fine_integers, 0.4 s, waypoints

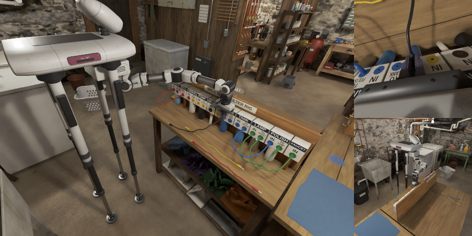R 618 -568 1002, 12 0 -99, 2 100 0, 11. Base. Camera -217 -997 1625, 56 58 -59, 74 -67 4
61787,-56812,100220,340,30188,-32,1124,0,0,0

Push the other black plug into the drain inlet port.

61356,-56690,100820,256,30181,-12,2424,27,-14,7
